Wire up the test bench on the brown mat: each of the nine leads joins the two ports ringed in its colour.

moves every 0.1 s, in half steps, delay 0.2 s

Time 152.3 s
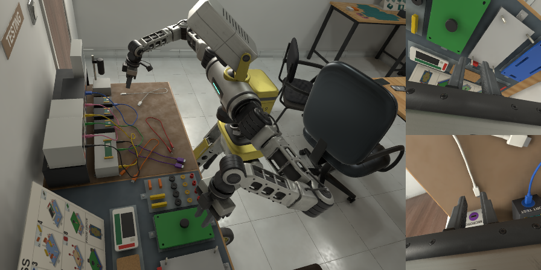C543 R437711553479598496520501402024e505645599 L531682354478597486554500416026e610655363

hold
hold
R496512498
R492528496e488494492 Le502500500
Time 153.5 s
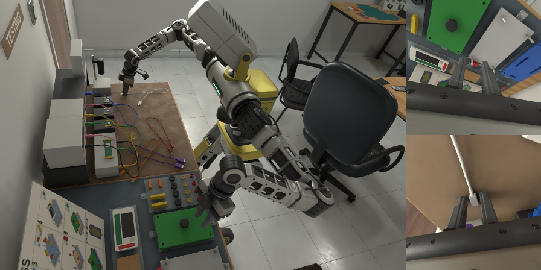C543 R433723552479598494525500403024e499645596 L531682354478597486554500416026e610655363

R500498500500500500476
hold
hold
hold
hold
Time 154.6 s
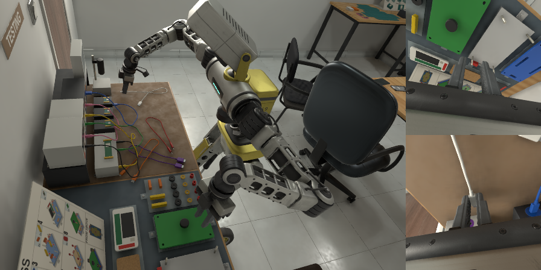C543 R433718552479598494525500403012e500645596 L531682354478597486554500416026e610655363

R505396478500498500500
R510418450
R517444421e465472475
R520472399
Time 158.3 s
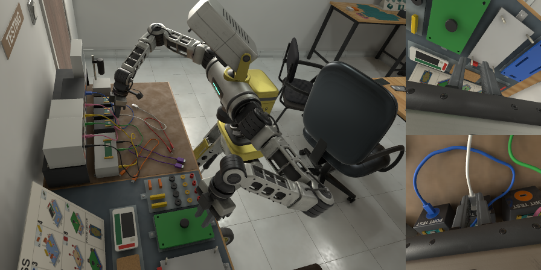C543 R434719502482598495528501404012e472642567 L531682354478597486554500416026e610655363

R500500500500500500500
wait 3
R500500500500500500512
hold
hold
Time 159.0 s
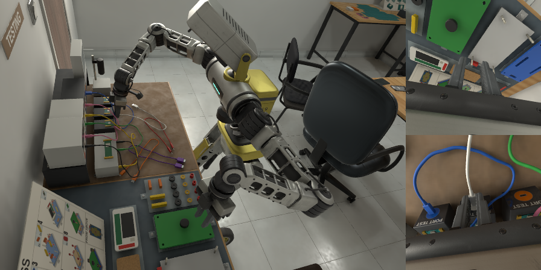C543 R434719502482598495528501404012e472642567 L531682354478597486554500416026e610655363

hold
R504488502
R508472504500502500504
R512442504498508502500
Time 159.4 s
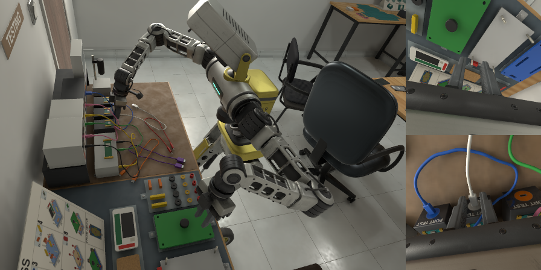C543 R434719502482598495528501404024e472642567 L531682354478597486554500416026e610655363

R512418504498516504500
R510406506500526504500
R508410510500534504500
R517432525500538506500
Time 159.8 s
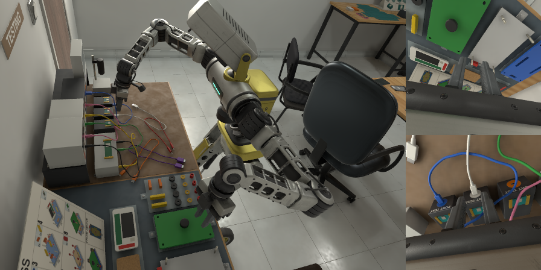C543 R437703503479598497517500401028e475636570 L531682354478597486554500416026e610655363

R532460543500538506500
R544492562500536506500e538496553
R551518574500536506500
R553534576500536506500
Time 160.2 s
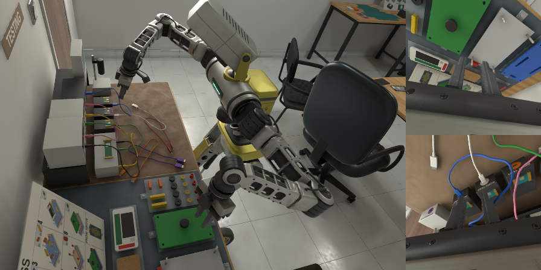C543 R442693509475597502493500400028e478633575 L531682354478597486554500416026e610655363

R551544570502536504500
R536560551502534504500
R521570529502532504500
R508558512502524504500
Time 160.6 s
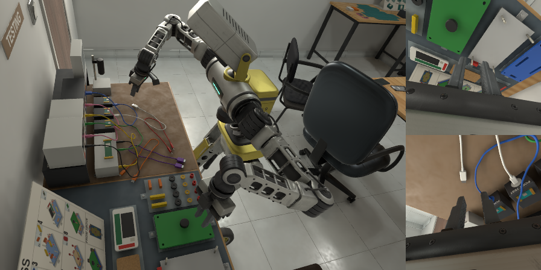C543 R453700524473596509467500406028e488637587 L531682354478597486554500416026e610655363

R502538504502514502500
R500520500
hold
hold
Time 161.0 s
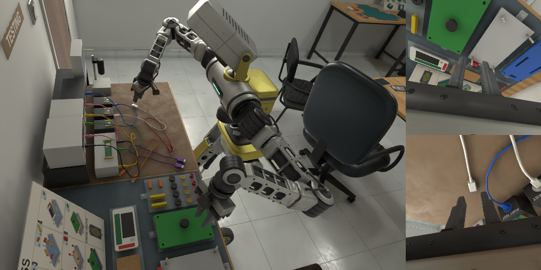C543 R454711527472595515453500412028e487641587 L531682354478597486554500416026e610655363

hold
R496510502498502500500
R492524504498506500500
R490538508500508498500
R490544506500506498500
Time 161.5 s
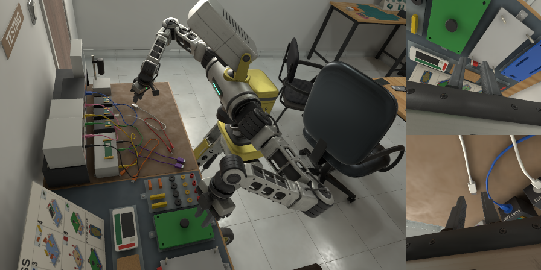C543 R454712527472595514453500412028e487641586 L531682354478597486554500416026e610655363

R494540504e492508490
R498532500e492502492
R498516500
R500506500
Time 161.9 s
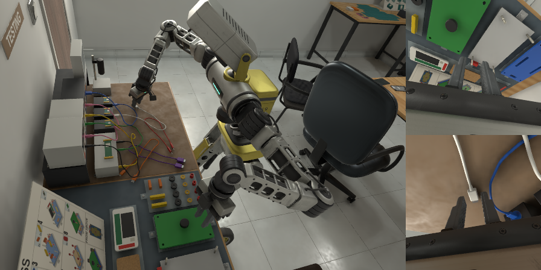C543 R452721528474595515449500414028e485644585 L531682354478597486554500416026e610655363

hold
hold
R500500500500500500472
hold
hold
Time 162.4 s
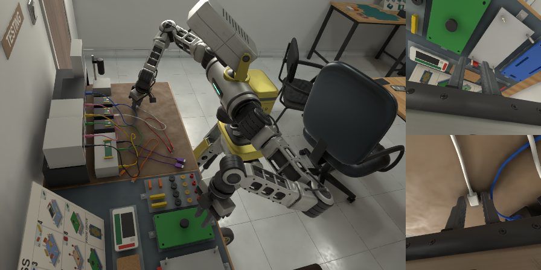C543 R452723528474595515449500414028e485644584 L531682354478597486554500416026e610655363

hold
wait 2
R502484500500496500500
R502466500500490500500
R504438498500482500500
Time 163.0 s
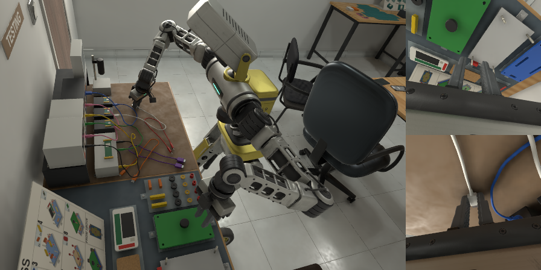C543 R452723528474595515449500414015e485644584 L531682354478597486554500416026e610655363

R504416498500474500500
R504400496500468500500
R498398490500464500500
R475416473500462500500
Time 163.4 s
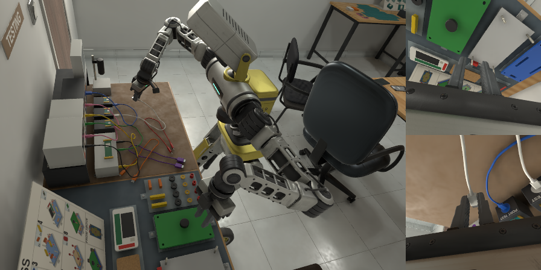C543 R453705528471595510466499406016e491640590 L531682354478597486554500416026e610655363

R450440456502462500500e473468473
R430466441502462500500e454468454
R419482433500464500500e448476442
R415490429498464500500e447484436
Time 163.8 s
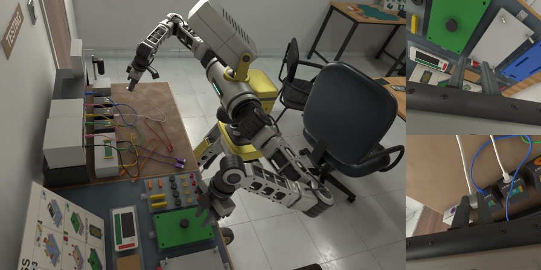C543 R446692521470595503490500401015e490636588 L531682354478597486554500416026e610655363

R413492431498466502500
R415492433500468502500
R420498439500472502500
R430508453500480502500
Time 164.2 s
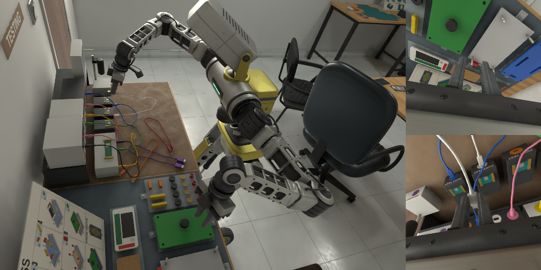C543 R428690507470595495515500401015e479631575 L531682354478597486554500416026e610655363

R441516470498488500500
R453522484
R466520489
R482512493500500502500
